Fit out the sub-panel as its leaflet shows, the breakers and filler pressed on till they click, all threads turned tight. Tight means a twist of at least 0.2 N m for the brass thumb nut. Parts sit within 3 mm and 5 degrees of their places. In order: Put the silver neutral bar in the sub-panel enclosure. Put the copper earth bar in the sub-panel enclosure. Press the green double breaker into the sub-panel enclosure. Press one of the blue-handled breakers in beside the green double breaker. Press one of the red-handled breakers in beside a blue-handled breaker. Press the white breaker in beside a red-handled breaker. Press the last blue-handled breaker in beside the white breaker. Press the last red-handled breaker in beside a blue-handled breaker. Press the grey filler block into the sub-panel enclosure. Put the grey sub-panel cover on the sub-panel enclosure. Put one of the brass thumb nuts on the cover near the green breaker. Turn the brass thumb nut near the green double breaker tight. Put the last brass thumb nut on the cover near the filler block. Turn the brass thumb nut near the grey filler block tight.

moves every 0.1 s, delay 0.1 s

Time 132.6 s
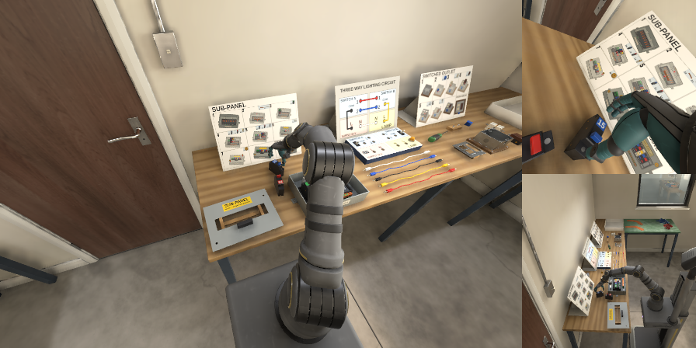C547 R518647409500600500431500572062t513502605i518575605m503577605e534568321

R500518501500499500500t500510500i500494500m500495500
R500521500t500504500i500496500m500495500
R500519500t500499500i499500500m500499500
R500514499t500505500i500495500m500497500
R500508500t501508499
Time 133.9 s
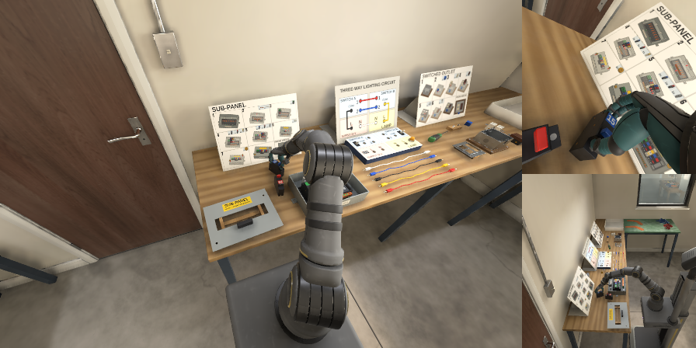C547 R518654409500600500430500572043t513511604i518566605m503567605e535571324

Rt501519497m500494499
Rt501520497i500487498
Rt501521496i500486498
Rt502522496m501494499
R500496500t502523496i500485498m501493499
R500485500
R500467500t501521496
R500447500t501519497i499487498m500494499
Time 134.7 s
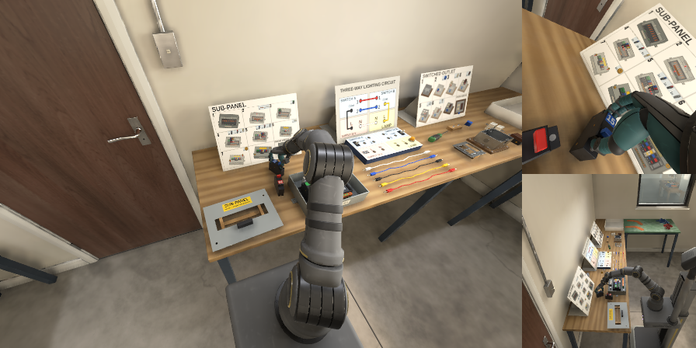C547 R518652409500600500430500572043t513511604i518566606m504567605e535570323

R502436499t501517497i499488498
R504433497500501500500t501515498i499489498m500495499
R516444491500503500500t501514498i500490498
R532462484500507500500m500496499
R549480478500511500500
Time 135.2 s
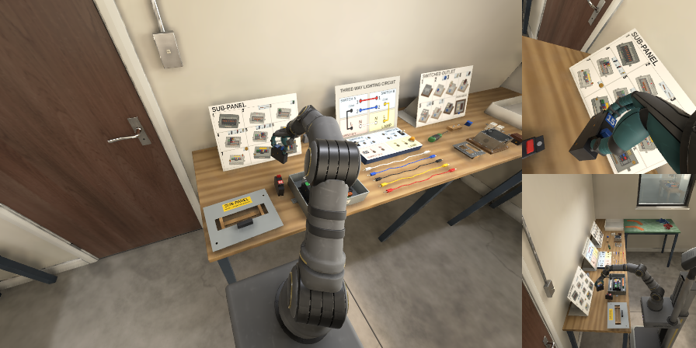C547 R521629408500600501432500573043t512511604i518566605m504567605e534563316

R561492475500513500500t502516498i499489499m500495499
R566497475499514500500t502518497
R568499474499515500500i499488498
R569500474499515500500
R569500474500515500500
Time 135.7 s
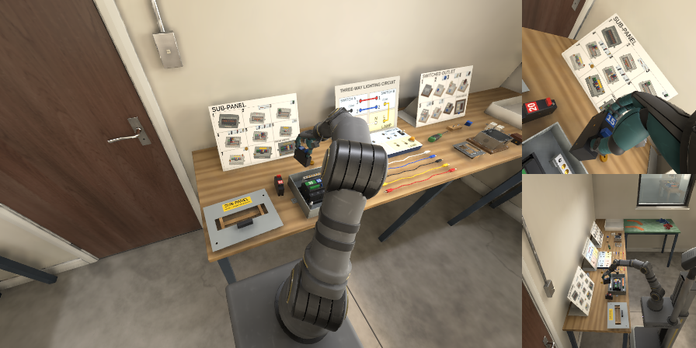C547 R545626398500600500447500585043t513511604i518566605m504567605e538556307

R569500474500515500500
R568500475500514500500
R563503476500512500500
R554509480500509499500
R540523485
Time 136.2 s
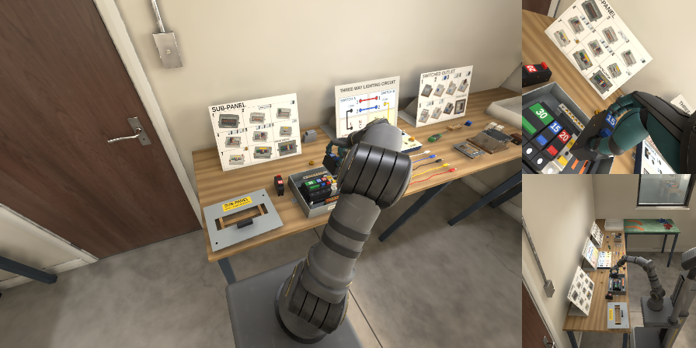C547 R573626388500600500464499593043t513511604i518566605m504567605e544555302

R524540491
R512550496e512513515
R504548499
R501536500
R499521500
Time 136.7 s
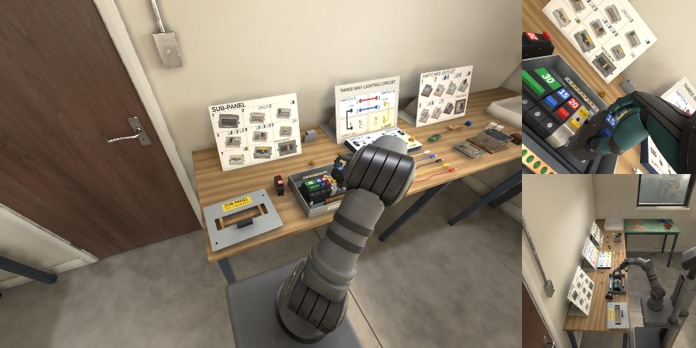C547 R581642385500600500467500594043t513511604i518566605m504567605e549559306

hold
R499502500
hold
R500499500
hold
R498499500
R496500500499500501500
R494500499
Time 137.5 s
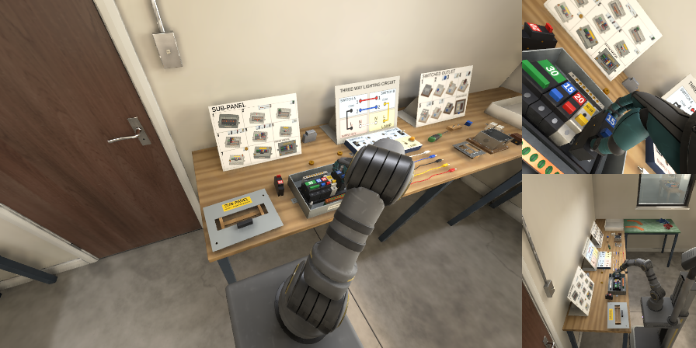C547 R581646384500600500467500594043t513511604i518566605m504567605e550560307

R494501499
R495502499
R495503499500501500500
R497504500
R498505500
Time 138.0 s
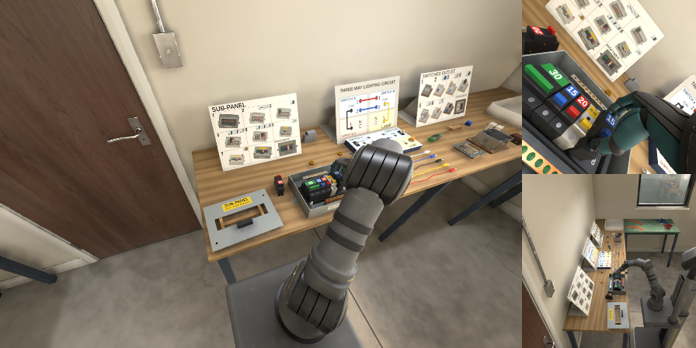C547 R579647384500600500467500594043t513511604i518566605m504567605e550560307

R500506500
R500507500
R500507500
R500507500
R499506500
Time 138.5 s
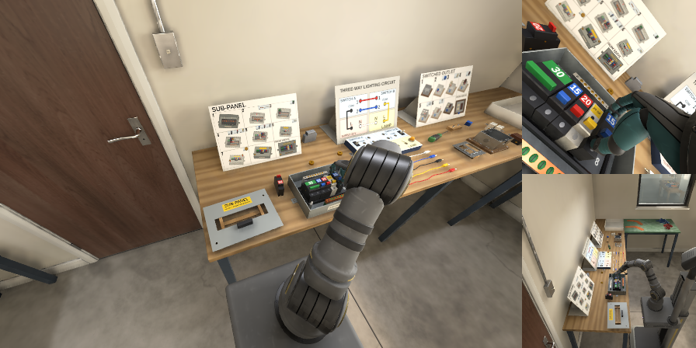C547 R579649384500600500468500595043t513511604i518566605m504567605e550560308

R499505500
hold
hold
R500501501
hold
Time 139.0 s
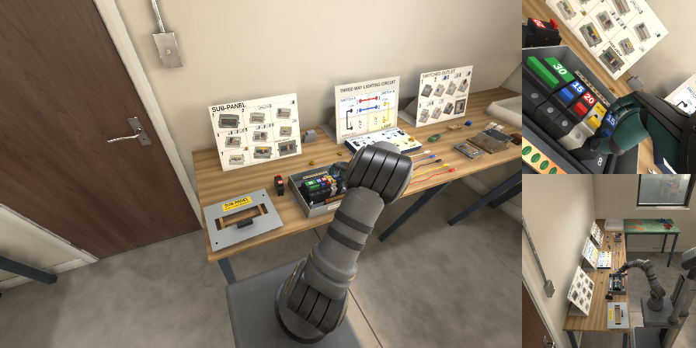C547 R579651384500600500468500595043t513511604i518566605m504567605e551561308

hold
R500505500t501514498i500491499m499496499
R500508500t500505500i500497500m500499500
R500510500t500499500i500501500m500501500
R500512500t500499500i500502500m500502500
R500513501t500498500i500502500m500503500
Rt500497500i500503500m500504500
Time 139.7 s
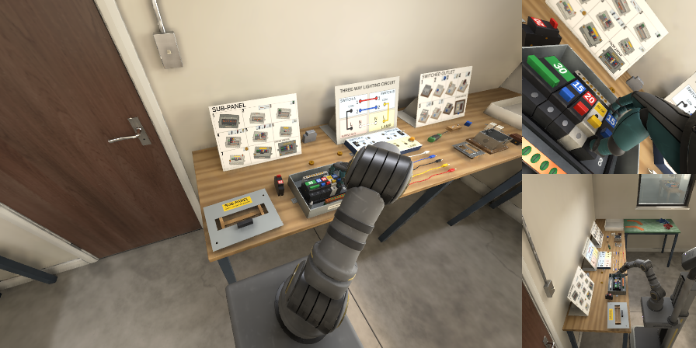C547 R579651384500600500468500595045t513510604i518567605m503567605e551561309

Rt500496500i500505500m500505500
R500513500t500495500i500506500m500505501
Ri499507500m500505501
R500512500t499494501i499508501m500505502
Ri499508501m500506502
Rt499493501
Rt499488500i500511500m500510501
R500512501t499481499i500517499m500517500
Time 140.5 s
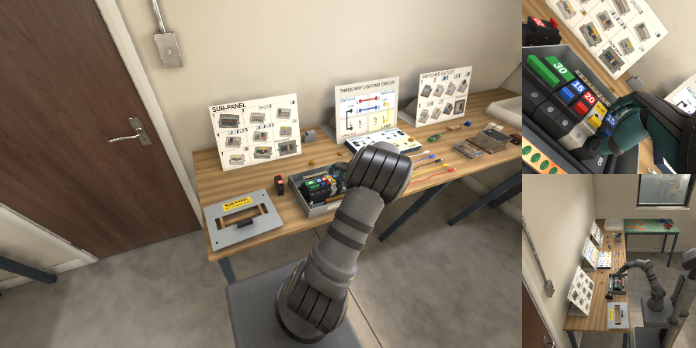C547 R579651385500600500468500595048t513510605i517570605m504570605e551561309

R500506501t499479498i500520498m500520500
R500497499t499479497i500508499m500519499
R502483497t499481495i500497500m500502499
R501462499t500495498i500493501m500494500
R500455500t500506502m500492501
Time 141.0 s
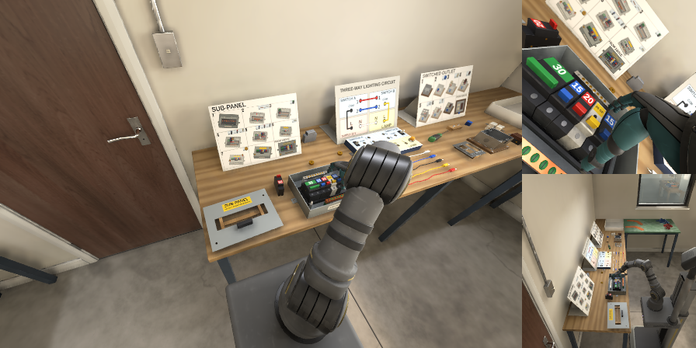C547 R578650384500600499468501595081t512488603i517586605m504590605e550561308

R500460501t501510502
R499472501t501509502m500498500
hold
R500494500
hold
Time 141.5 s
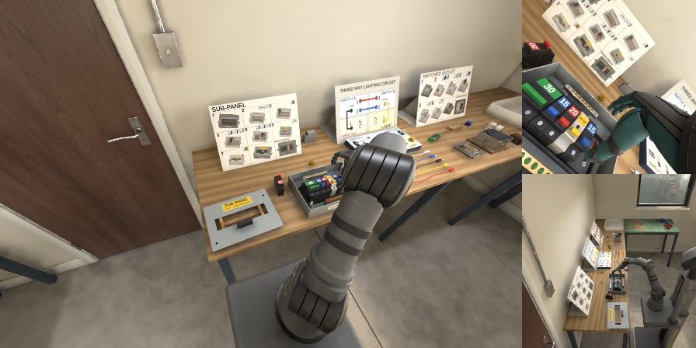C547 R578636384500600500468500595073t513497604i517582605m504582605e547557304

hold
hold
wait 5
B500496500
B500485500
R501501501 B501469501
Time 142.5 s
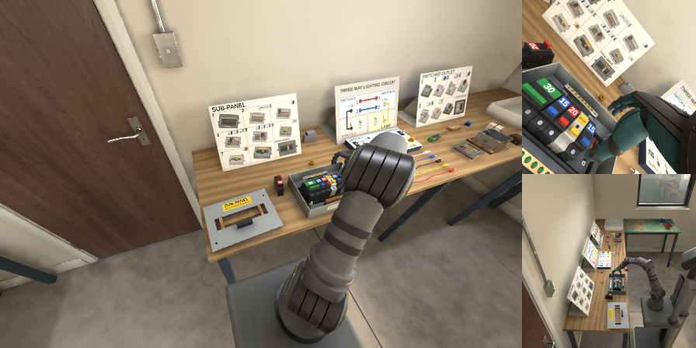C547 R579636384500600500468500595072t513497604i517582605m504582605e548557304

B501455501
B501446501
B501443501
B501447501
B500455501
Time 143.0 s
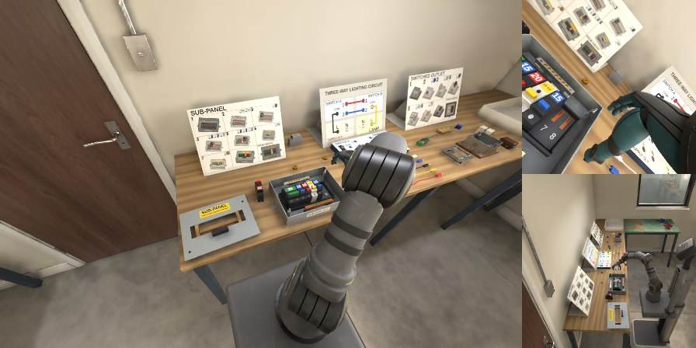C547 R579636384500600500468500595072t513497604i517582605m504582605e544557303

B500468501
B500485501
hold
hold
hold
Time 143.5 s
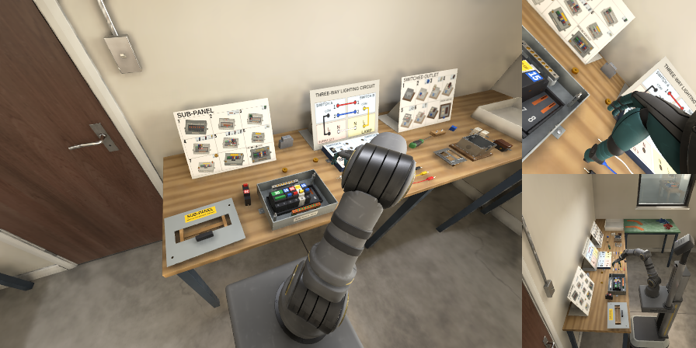C547 R578636384500600500468500595072t513497604i517582605m504582605e547557304

hold
hold
hold
R492499499500492500500
R483499498499483500500
R469499497499470499500
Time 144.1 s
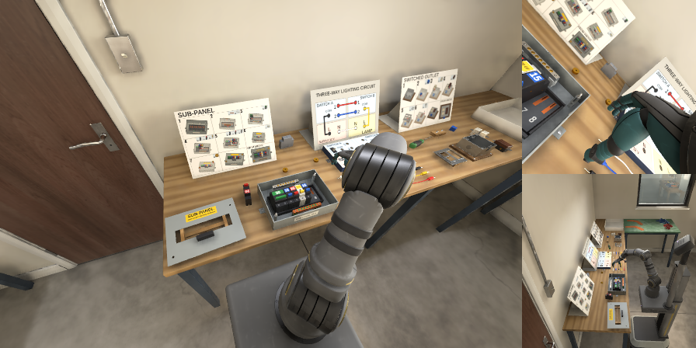C547 R578636384500600500466500594072t513497604i517582605m504582605e547557304

R458499496498459499500
R451498495498452498500
R449497494498449498500
R448498493498448498500
R448498493499448498500
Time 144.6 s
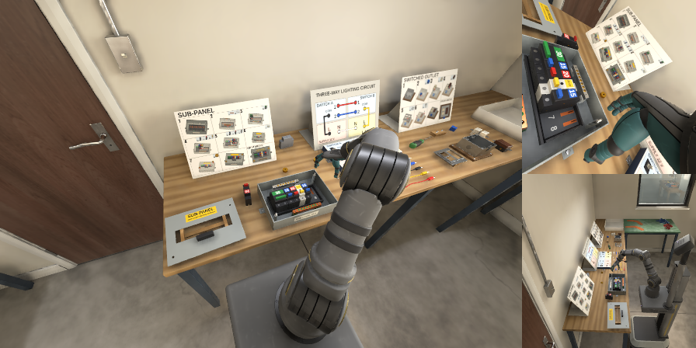C547 R562636382503600498422503563072t513497604i517582605m504582605e547558306

R448498493499448498500
R448498493499449498500
R448498493499449498500
R448498493500448498500
R449497493500448498500
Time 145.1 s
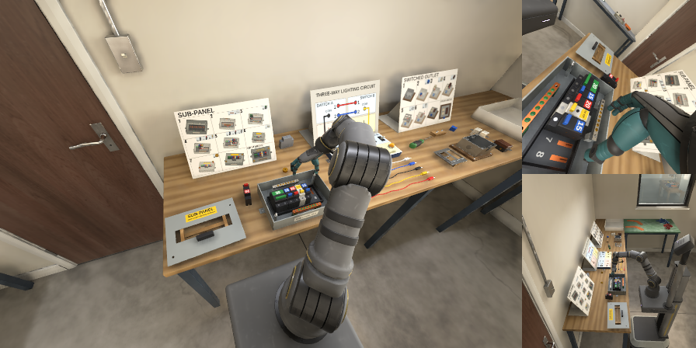C547 R541635379507600500400507494072t513497604i517582605m504582605e543561312

R449498493501448498500
R449498493501449498500
R448498493502449498500
R449498493502449498500
R449498493502448499500
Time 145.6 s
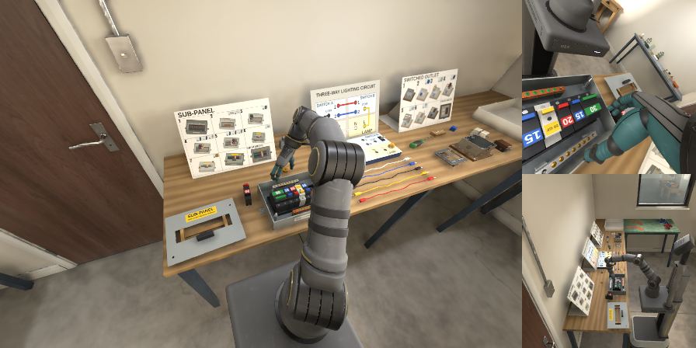C547 R520634376507599508431511428072t513497604i517582605m504582605e535565318

R449498493502448499500
R449498493502449500500
R450498493502453500500
R453501493501460500500
R459511494498473500500
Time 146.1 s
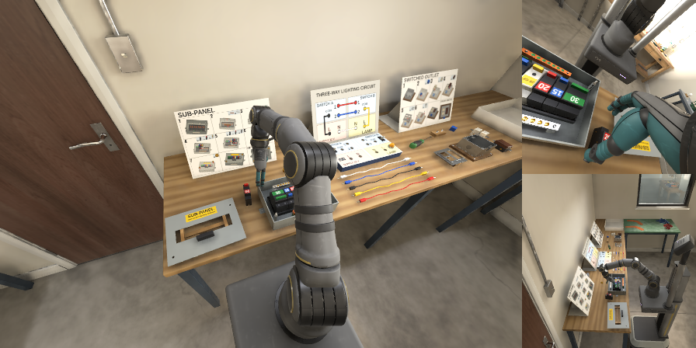C547 R499633373500599514496514401072t513497604i517582605m504582605e524568321

R468521497493485499500
R479529499489494498500
R490530501488498498500
R497522501491500498500
hold
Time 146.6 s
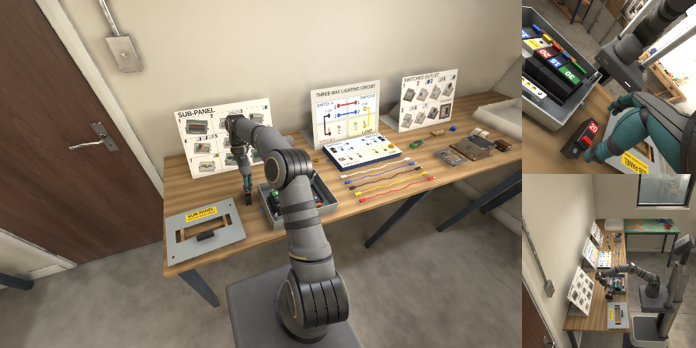C547 R486641371499600504521504402072t513497604i517582605m504582605e515578327

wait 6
R501499500
hold
hold
R500504500t500506500i500494500m500494500
R500509500t500512500i500488500m500489500
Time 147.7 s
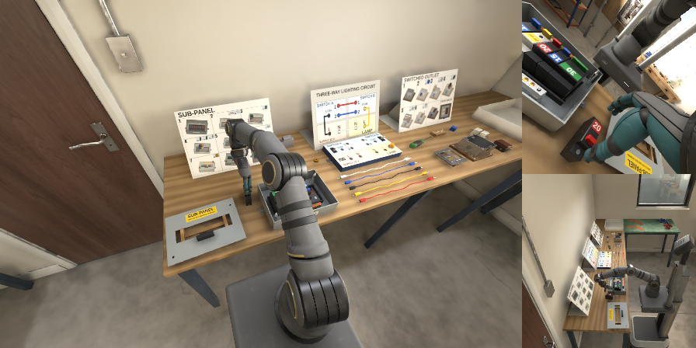C547 R486644371500600500521500402072t513497604i517582605m504582605e514582329

R500519500t500512500i500488500m500488500
R500525500500501500500t499511500i500489500m500488500
R500525500t500510500i500493500m500496500
R500520500t500501500i500498500m500499500
R500513500t500503500i500497500m500498500
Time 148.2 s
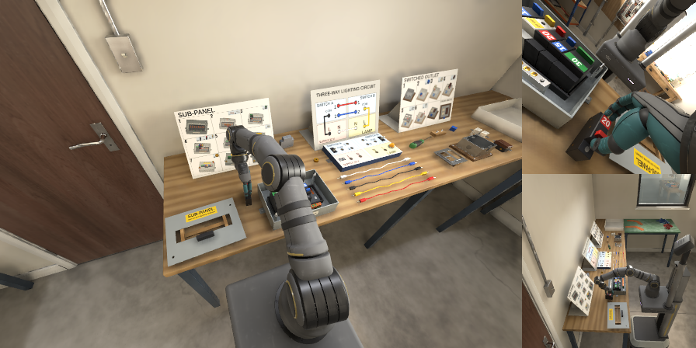C547 R486652372500600500520500402044t513511605i517567605m504568605e514584330

Rt500508499i500495499m500496499
Rt500509499i500494499
Rt501510499i500493500
Rt501512499i500493500m500496500
Rt501513499i500492500
Ri500491499m500495500
Rt501515498
Rt501516498i500490499m500494499
Rt501517497i500489498
Rt501518497
Rt501519497i500488498m500493499
Rt501520496i499487498
Rt501521496
R501495500501500501500t502522496i499486498
R501484500503500501500t502521496
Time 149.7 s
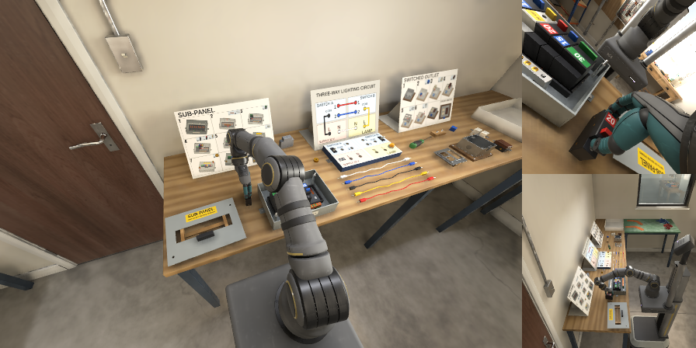C547 R486654371500600500520500402043t513511604i517566605m504567605e514585331

R500467500506500502500t502520496i500487498m500493498
R501449499508500502500t501519497i500488498
R502438498510501502500t501518497
R504434498510503502500t501517497i500489498m500494499
R509444499509512501500t500516497
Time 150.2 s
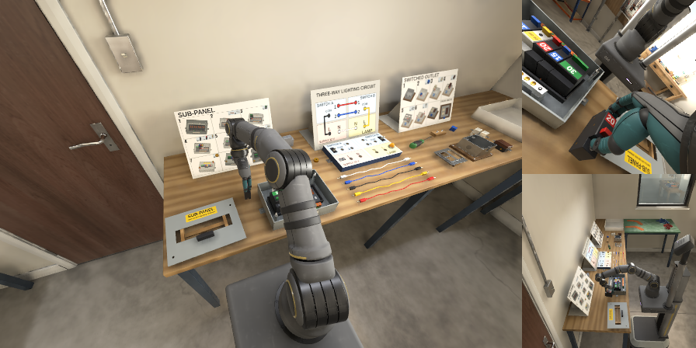C547 R486641372498600508520508402043t513511605i517566605m503567605e516576326

R517461500505525500500t500516498i500490499m500495499
R526479501501537500500
R532491502498546500500t501518498i500489499m500494499e520485488
R536496502497550501500t501518497i500488498
R536498502497552501500
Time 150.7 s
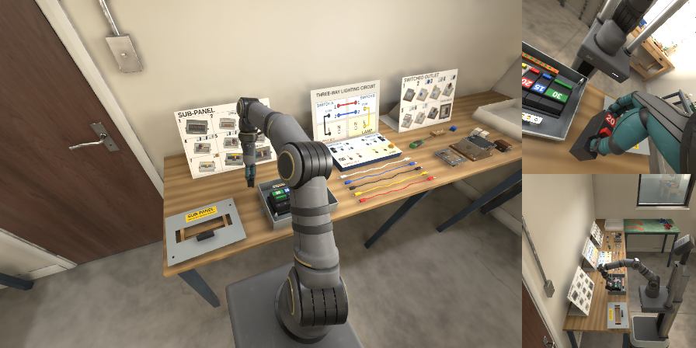C547 R493625372502599515485515402043t513511605i517566605m503567605e523566319

R537499502497553502500
R537499502498553502500i500489498
R538499502498553502500
R538499502498552502500
R538499502499552503500
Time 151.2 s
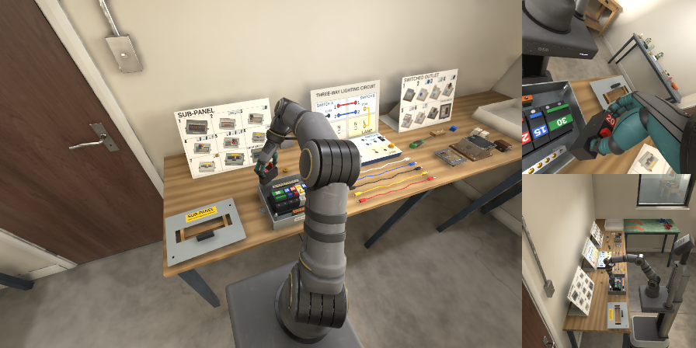C547 R508625372509599507422511439043t513511605i518566605m503567605e531559312

R538499502499552503500
R537499501500553503500
R537500501500553503500
R538500501501553503500
R538500502501552503500
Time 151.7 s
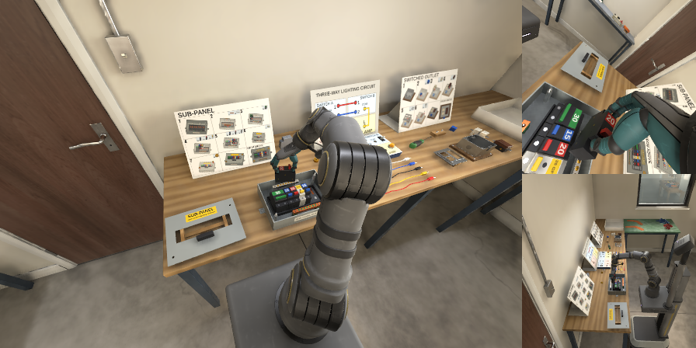C547 R522625373507600500400507501043t513511605i518566605m503567605e535552300

R538499502502552503500
R538499501502552503500
R538499501502551502500
R538500501502549502500
R537504501502541501500
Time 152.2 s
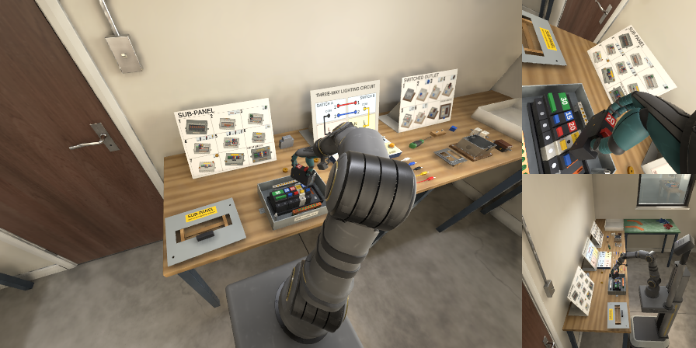C547 R539625373502600499433502574043t513511605i518566605m503567605e534548289

R536510501502529500500
R529523501501516500500
R520541501
R510550501
R504548500
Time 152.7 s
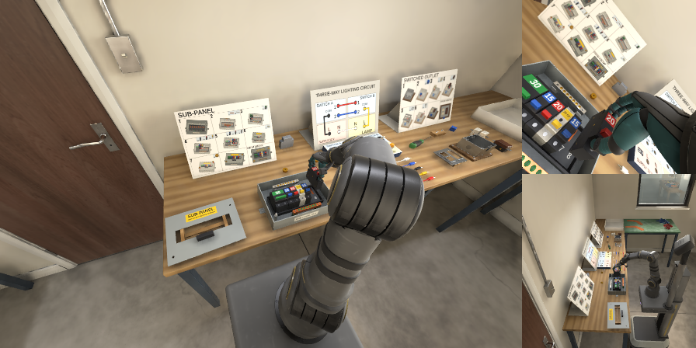C547 R552630374500600500467500594043t513511605i518566605m503567605e535548288

R501535500
hold
R500508500
hold
hold
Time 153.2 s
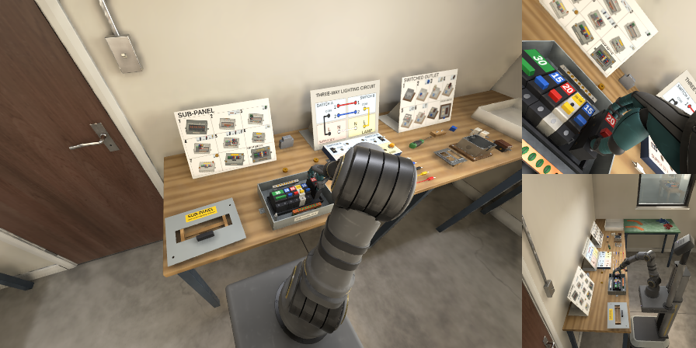C547 R553645374500600500467500595043t513511605i518566605m503567605e538550294

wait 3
R499499501
R497500500500501500500
R496501500
R494501500499501500500
R494502500
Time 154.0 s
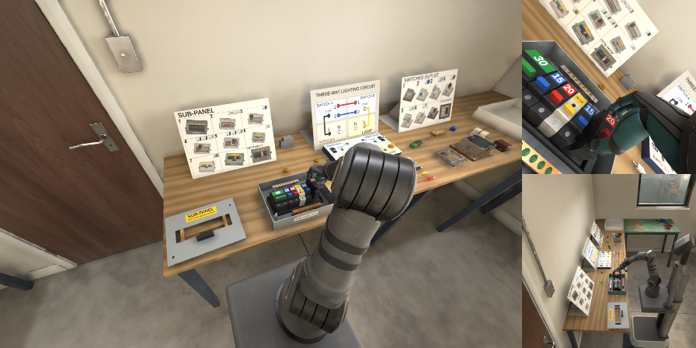C547 R552646374500600500468500595043t513511605i518566605m503567605e538550294

R495503500
R496504500
R498505500
R499506500
R500507500
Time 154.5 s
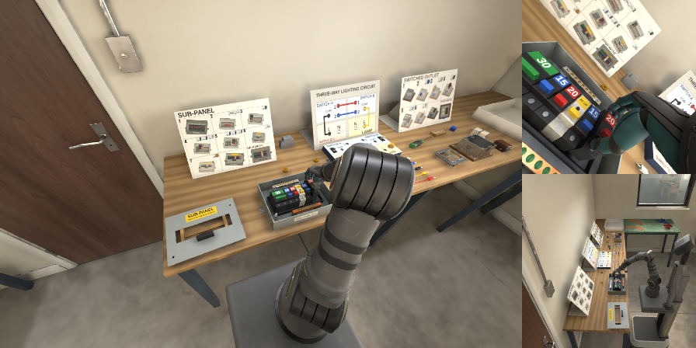C547 R550647373500600499468501595043t513511605i518566605m503567605e538550295

R500507500
R500507500
R500506501t502517497i499489498
R500506501
R500505501
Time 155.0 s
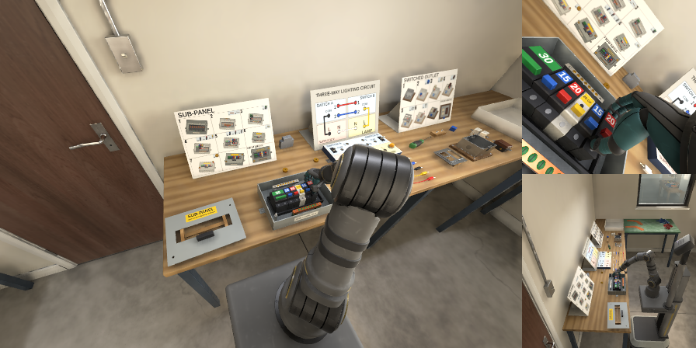C547 R550650373500600499468501595043t513511605i518566605m503567605e539551296

hold
Rt501519497m501494499
hold
R500500501t501520497i500488499
hold
hold
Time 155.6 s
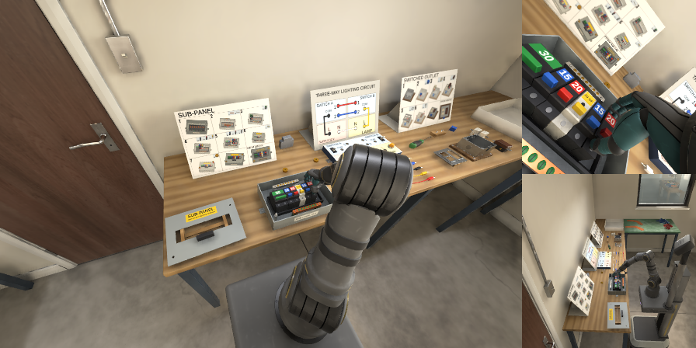C547 R551651374500600499468501595043t513511604i517566605m504566605e539551297

hold
R500500500
hold
R500501500t501514498i499491499m500495499
R500504500t500504500i500497500m500499500
R500508500t500499500i500501500m500501500
R500509500t500499500i500501500m500502500
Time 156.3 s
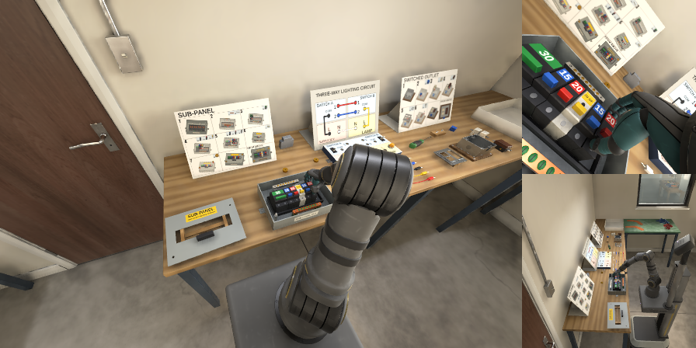C547 R551651374500600500468500595044t513510605i517566606m504567605e539551297

R500511500t500498500i500502500m500502500
R500511501t500498500i500503500m500503500
R500512501t500497500i500506500m500505500
Rt500496500i500507500m500506500
Rt500496500m500506500
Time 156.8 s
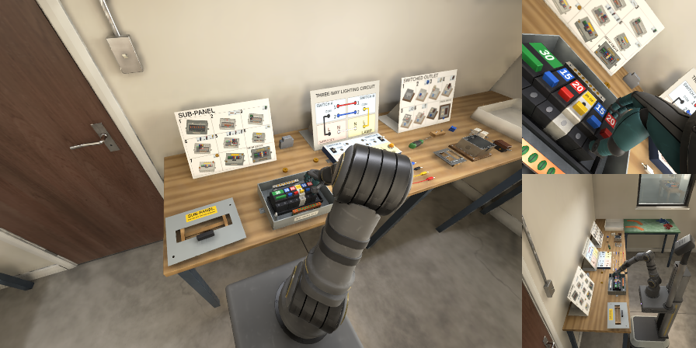C547 R551652374500600500468500595047t513508604i517566605m504568605e540552298

Rt500495500i500509501m500505501
Ri500510501m500505501
Rt500494500
Rt500496500m500502501
Rt499490500i500518499m500507501
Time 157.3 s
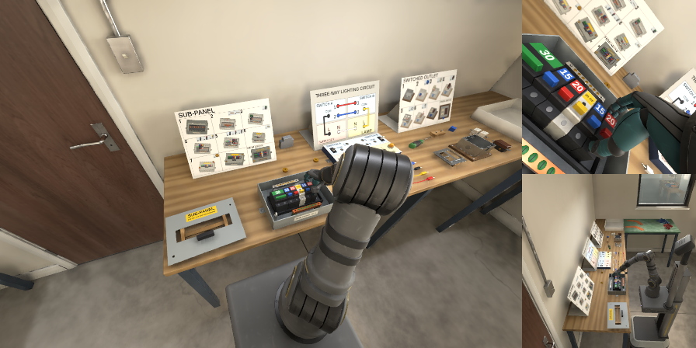C547 R551651374500600501468499595050t514507604i517566605m504573605e540552298

R500510500t499483499i500526497m500514500
R500504500498501499500t499481499i500529496m500516500
R500495500t499481497i500514497m500516499
R501480498t499483496i500495501m499502499
R501460500t500498499i500489503m499495500
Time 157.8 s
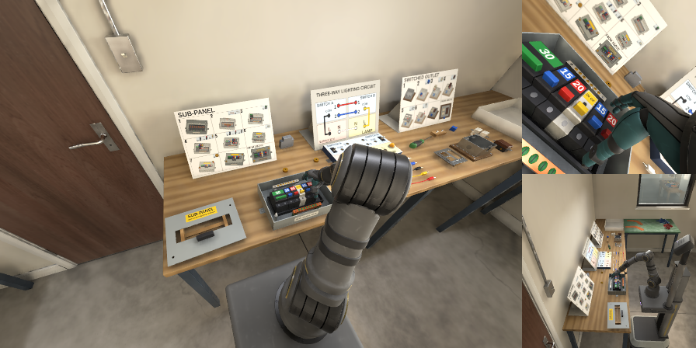C547 R550651373500600499469501595081t512489603i517592603m504588605e539551297

R500456500t500507502
R500462501t501509502i500496501
R500474501i500498500m500498500
Rt500504500
hold
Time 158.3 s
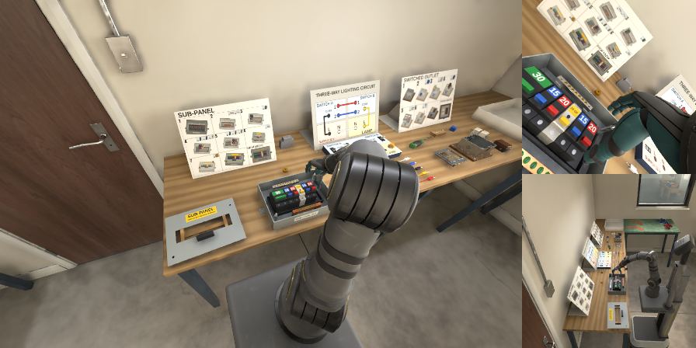C547 R550637374501600499469501595073t513496604i517582605m503582605e535548290

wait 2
R501500500
hold
B501496500
B503484500
B507469500
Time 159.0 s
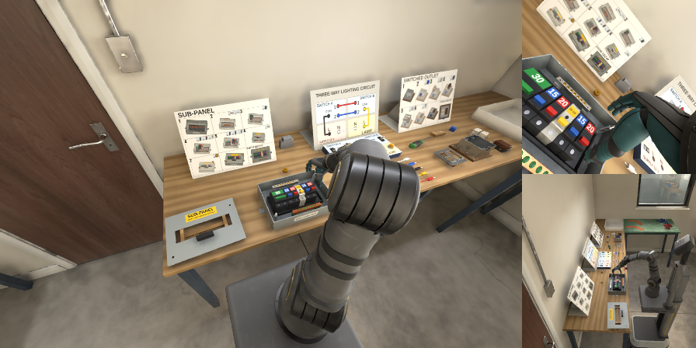C547 R551636374501600499469501595072t513497604i517582605m503582605e535548289

B510455499
B511447499
B512444499
B511446499
B510453499
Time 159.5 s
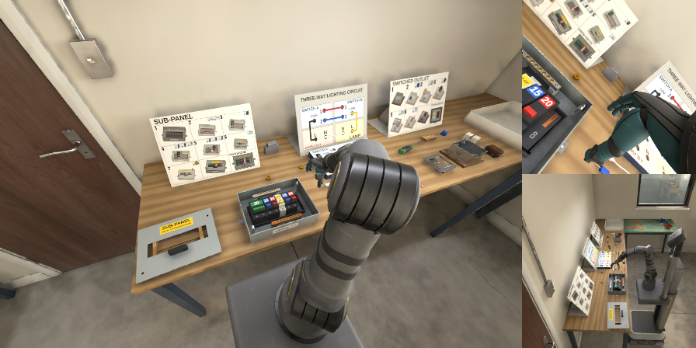C547 R551636373500600499469501595072t513497604i517582605m503582605e535548289

B507465500
B504481500
R497499499
hold
hold
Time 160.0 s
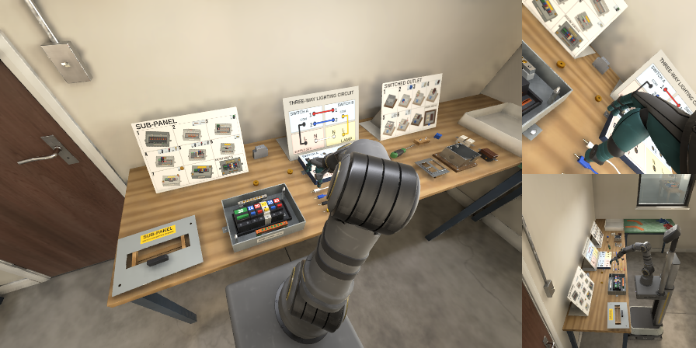C547 R550636373500600499469501595072t513497604i517582605m503582605e535548289

hold
hold
hold
hold
R494499508501500500500t500507500i500493500m500494500
R487499517t500513500i500488500m500488500
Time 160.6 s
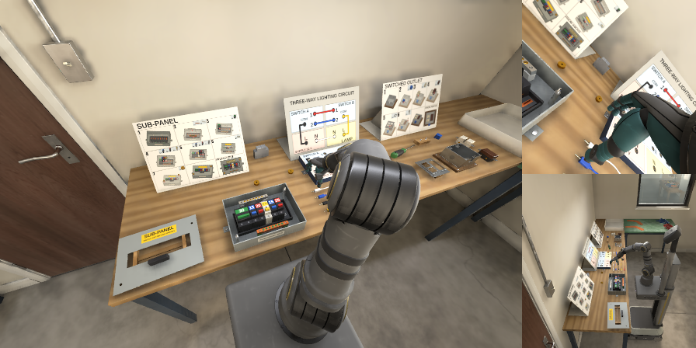C547 R551636373501600499469501595071t513498604i517581605m503581605e535548289

R476499531503499501500t500506501i500496501m500495501
R468498542504499502500t501513500i500492500m500496500
R462498550505499502500t500502500i500497500m500498500
R459497553505499502500t500503500i500498500m500495500
R458497554506499502500t500507500i500496500
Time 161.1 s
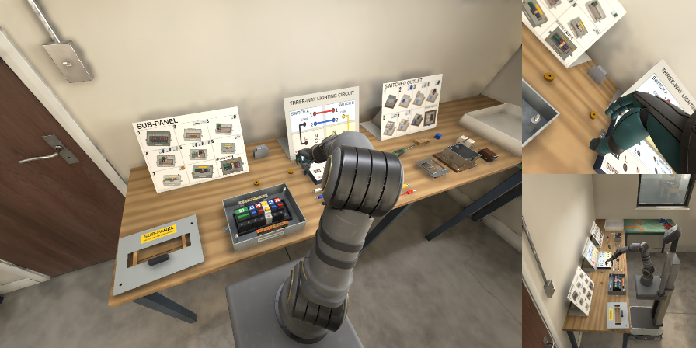C547 R540635388499600503468496595048t513511605i517570605m503572605e535550295

R459497554506499502500t501522496i500487498m500493499
R458497554506499502500t500503500i500497500m500498500
R458497554506499502500t500492500i500503500m500501500
R458497554506499502500m500502500
R459497554506500502500
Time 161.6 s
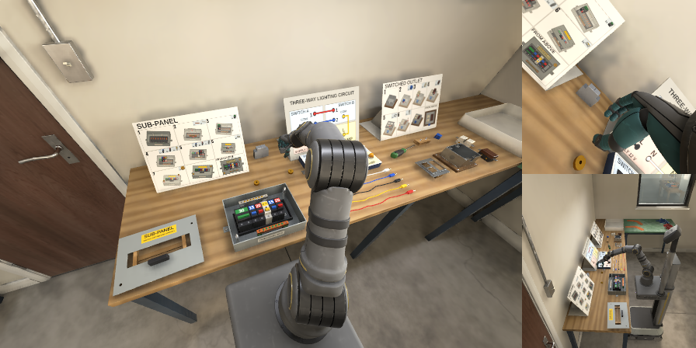C547 R523634410496599511467489594040t513515604i517566605m503568605e532557309

R460497554506500502500
R460498553506500502500
R462499551505499502500
R465503546504499501500
R472514536
